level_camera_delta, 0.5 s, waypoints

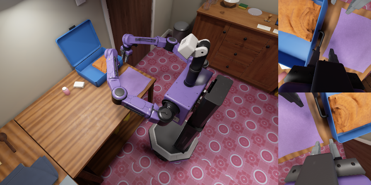R -152 956 986, -24 97 0, -70 -17 69, 31. L -233 957 874, -7 97 22, 88 16 -45, 31. Base. Camera 1085, -3 83 55, 100 3 0

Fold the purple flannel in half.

R496505504499500499500 L496505503499500499500 B500500500
